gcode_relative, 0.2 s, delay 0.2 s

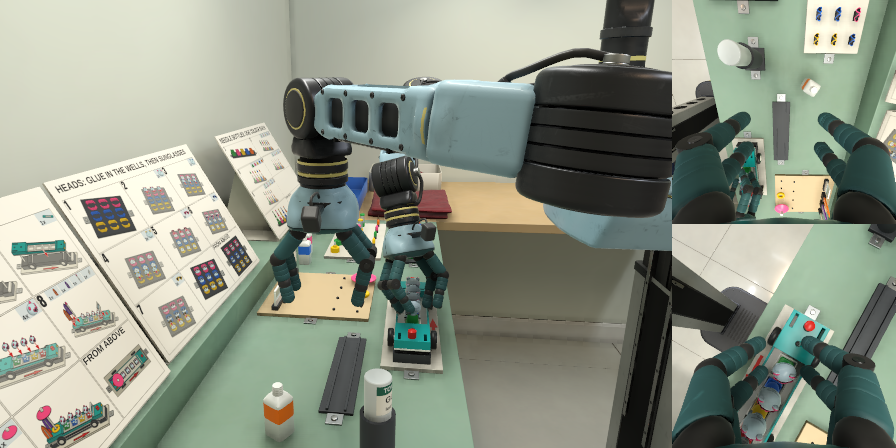R 336 39 86, -21 35 -91, 86 51 0, 36, tips 18 -26 131, 19 26 131, -19 26 131, -19 -26 131. L 453 259 202, 0 0 -100, 100 2 0, 69, tips 19 43 131, 19 -43 131, -19 -43 131, -19 43 131. Base. Camera 345 814 450, 16 -95 -28, -99 -16 -1

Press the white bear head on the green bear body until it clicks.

T1 G91 G1 X0.0 Y0.0 Z0.0 A0.0 B0.0 C0.0 S25.3
T1 M100 (thumb) 0.0 2.5 0.0
T1 M100 (index) 0.0 -2.4 0.0
T1 M100 (middle) 0.0 -2.3 0.0
T1 M100 (ring) 0.0 2.4 0.0
T2 G91 G1 X0.0 Y0.0 Z0.0 A0.0 B0.0 C0.0 S69.5
